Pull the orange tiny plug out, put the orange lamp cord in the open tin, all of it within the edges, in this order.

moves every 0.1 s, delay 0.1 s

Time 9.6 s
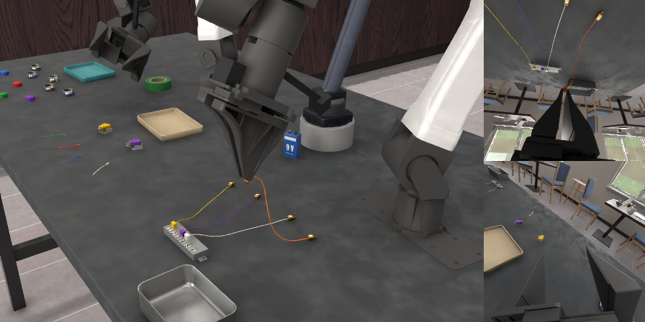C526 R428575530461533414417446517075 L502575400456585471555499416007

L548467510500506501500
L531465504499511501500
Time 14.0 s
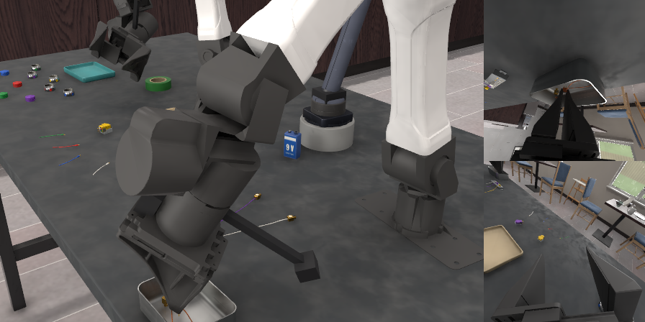C526 R428575530461533414417446517075 L481599364446583511478498403007

hold
L501503500501500500515
hold
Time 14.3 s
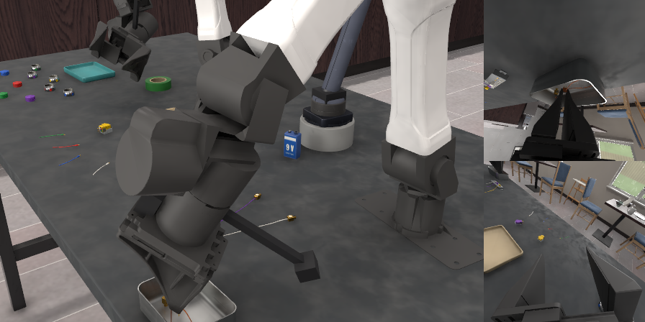C526 R428575530461533414417446517075 L481599364446583511478498403007

hold
L500502501
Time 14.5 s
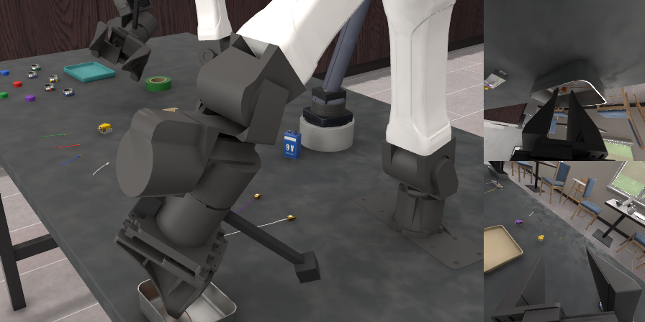C526 R428575530461533414417446517075 L481599364446583511478499403022

L501495501
L504483499
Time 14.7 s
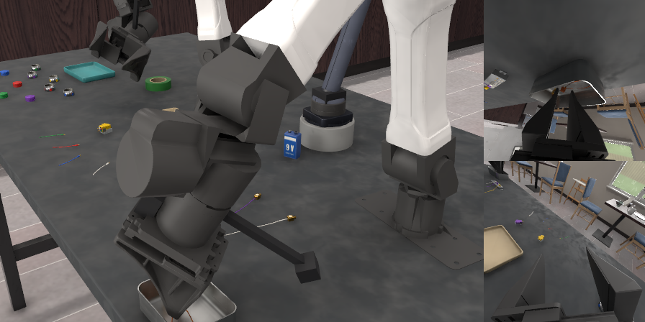C526 R428575530461533414417446517075 L481599364446583511478499403022

L509467498
L515450494
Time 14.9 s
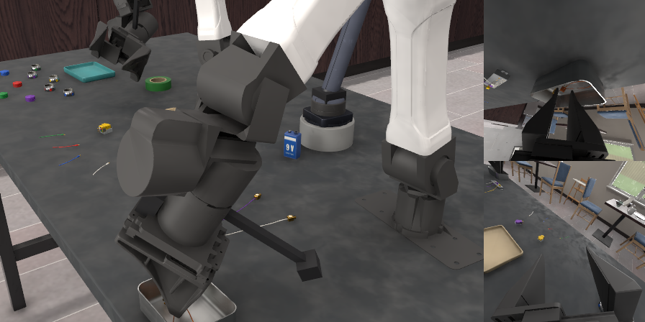C526 R428575530461533414417446517075 L482597364447584512478500403022

L521444493
L524446494
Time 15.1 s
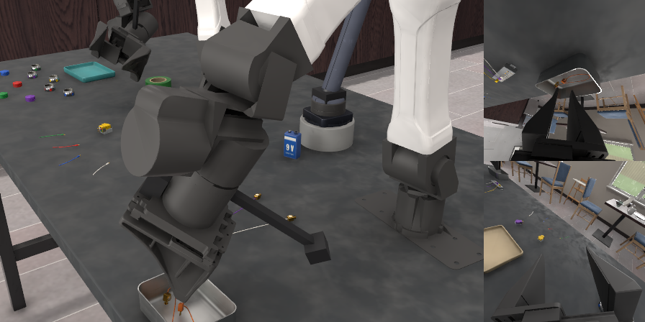C526 R428575530461533414417446517075 L485588363447584512478500403022

L522458497
L516471499
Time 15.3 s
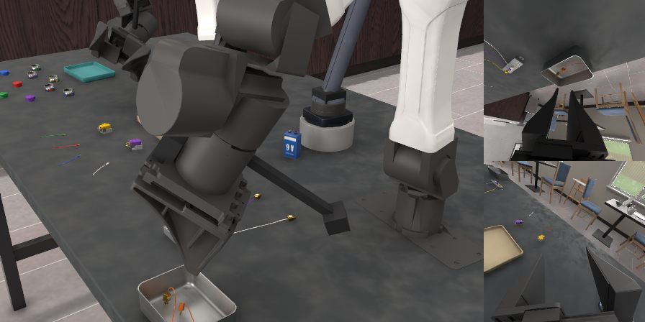C526 R428575530461533414417446517075 L489579362446584511478499403022

L510483499
L505490499
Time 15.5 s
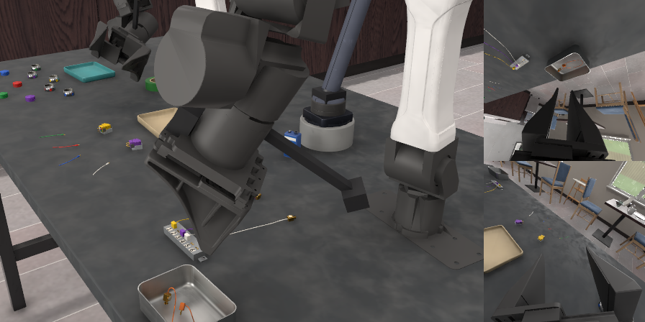C526 R428575530461533414417446517075 L492575362447584512478500403022

hold
hold
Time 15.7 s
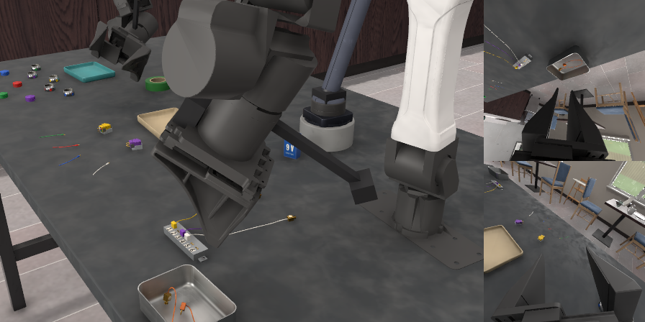C526 R428575530461533414417446517075 L493574362447584512478500403022

L499496500
hold
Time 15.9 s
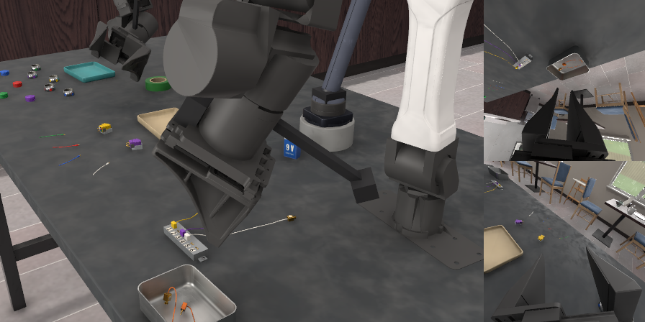C526 R428575530461533414417446517075 L493574362447584512478500403022

hold
hold
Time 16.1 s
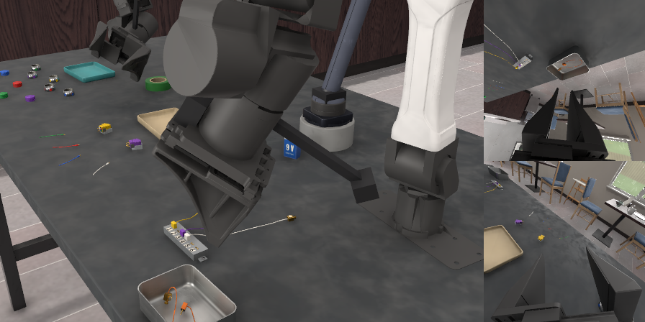C526 R428575530461533414417446517075 L493574362447584512478500403022

hold
hold
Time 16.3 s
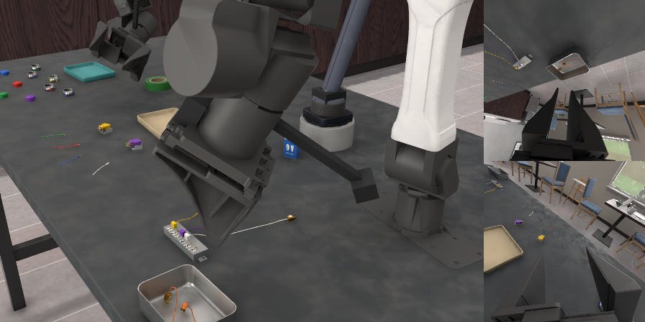C526 R428575530461533414417446517075 L493574362447584512478500403022

hold
hold
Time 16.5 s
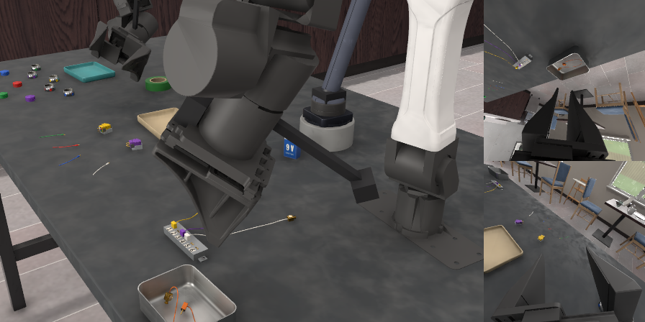C526 R428575530461533414417446517075 L493574362447584512478500403022

hold
hold
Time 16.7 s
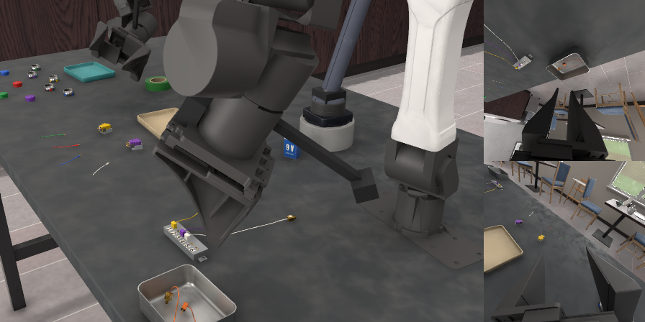C526 R428575530461533414417446517075 L493574362447584512478500403022

hold
hold
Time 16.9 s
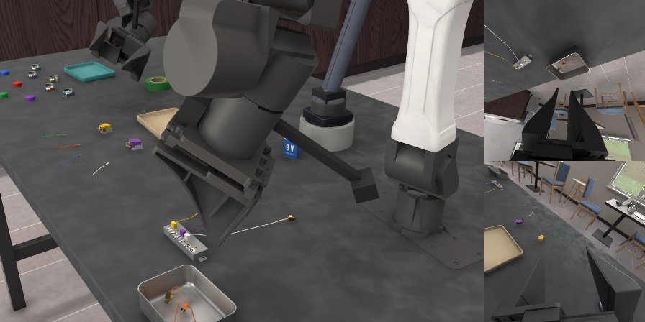C526 R428575530461533414417446517075 L493574362447584512478500403022

hold
hold
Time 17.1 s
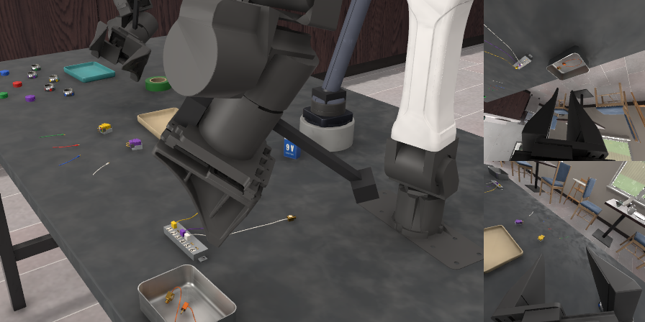C526 R428575530461533414417446517075 L493574362447584512478500403022

hold
hold
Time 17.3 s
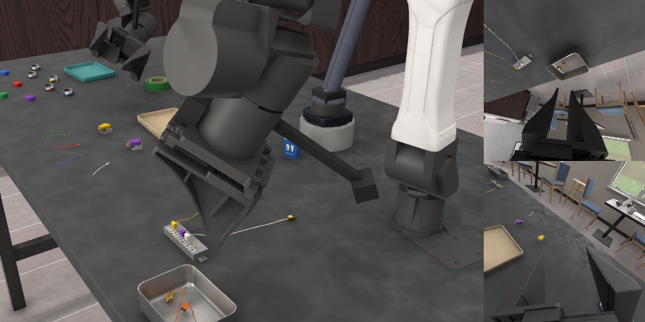C526 R428575530461533414417446517075 L493574362447584512478500403022

hold
hold
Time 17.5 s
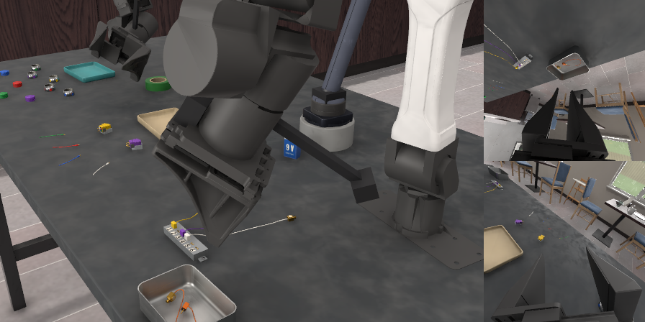C526 R428575530461533414417446517075 L493574362447584512478500403022

hold
hold
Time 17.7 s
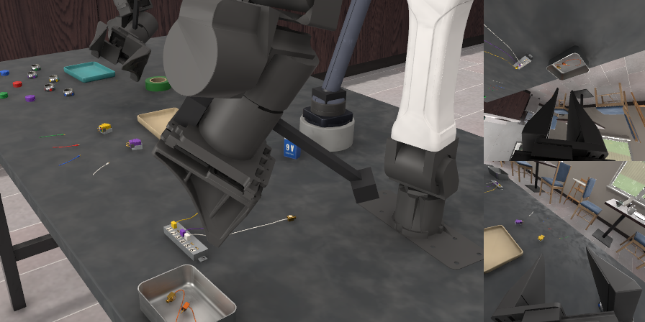C526 R428575530461533414417446517075 L493574362447584512478500403022

hold
hold
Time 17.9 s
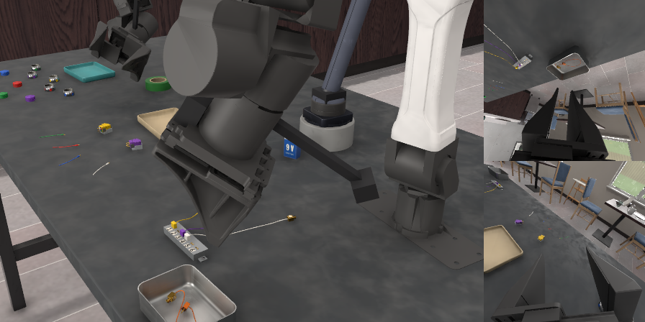C526 R428575530461533414417446517075 L493574362447584512478500403022

hold
hold
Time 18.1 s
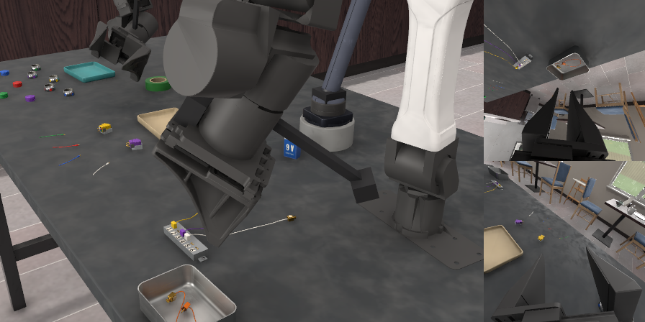C526 R428575530461533414417446517075 L493574362447584512478500403022

hold
hold
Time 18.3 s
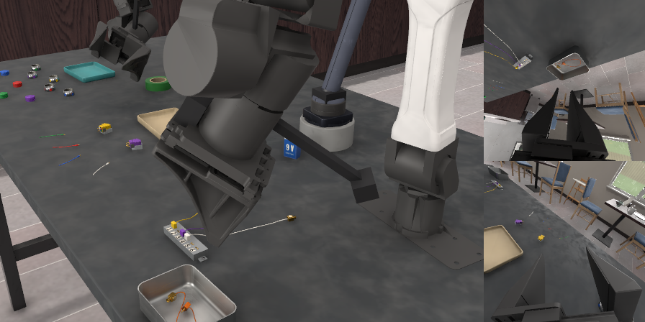C526 R428575530461533414417446517075 L493574362447584512478500403022

hold
hold
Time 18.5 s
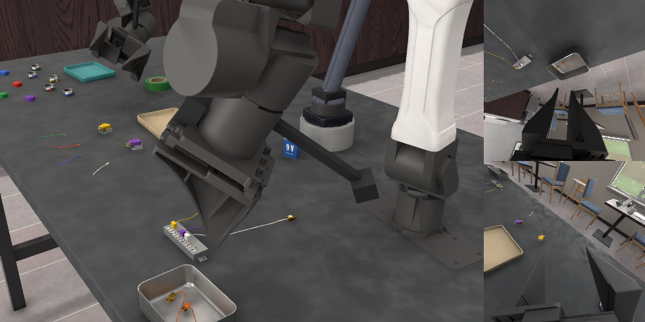C526 R428575530461533414417446517075 L493574362447584512478500403022

done
